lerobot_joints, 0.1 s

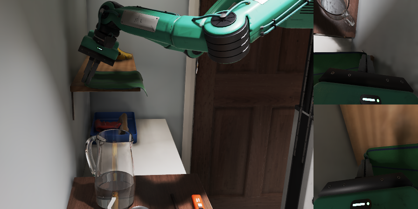R joints 41 -2 -27 75 5 -90 -63, 744 -65 375, 41 -1 -91, -91 1 -41, 2. L joints 57 22 -62 79 39 -80 -42, 745 128 376, 42 0 -91, 91 1 42, 2. Torso joints 938. Base. Camera 640 1175 618, -10 -95 -30, -99 10 2
{"right_j1.pos": 40.5, "right_j2.pos": -1.8, "right_j3.pos": -27.1, "right_j4.pos": 75.2, "right_j5.pos": 5.4, "right_j6.pos": -90.3, "right_j7.pos": -62.9, "right_grip.pos": 2, "left_j1.pos": 56.5, "left_j2.pos": 22.4, "left_j3.pos": -61.7, "left_j4.pos": 79.1, "left_j5.pos": 38.7, "left_j6.pos": -79.6, "left_j7.pos": -41.8, "left_grip.pos": 2, "t1.pos": 937.7, "forward.pos": 0.0, "left.pos": 0.0, "turn_left.pos": 0.0}

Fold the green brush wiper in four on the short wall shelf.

{"right_j1.pos": 40.6, "right_j2.pos": -1.8, "right_j3.pos": -27.1, "right_j4.pos": 75.1, "right_j5.pos": 5.3, "right_j6.pos": -90.3, "right_j7.pos": -62.9, "right_grip.pos": 3, "left_j1.pos": 56.5, "left_j2.pos": 22.3, "left_j3.pos": -61.8, "left_j4.pos": 79.0, "left_j5.pos": 38.6, "left_j6.pos": -79.6, "left_j7.pos": -41.8, "left_grip.pos": 3, "t1.pos": 937.6, "forward.pos": 0.0, "left.pos": -0.1, "turn_left.pos": 0.0}
